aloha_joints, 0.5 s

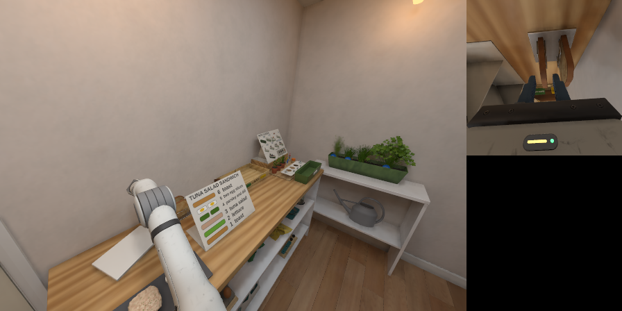R joints 7 53 60 -43 69 101, 751 -226 1021, -1 -64 -77, 100 -1 0, 31. Torso joints 526. Base. Camera -13 81 1597, 63 -69 -35, -74 -67 0
[0.119, 0.930, 1.047, -0.755, 1.199, 1.763, 0.28, 0.526, 0.000, 0.000, 0.000]

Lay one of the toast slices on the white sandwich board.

[0.138, 0.945, 1.058, -0.767, 1.167, 1.769, 0.26, 0.526, 0.000, 0.000, 0.000]
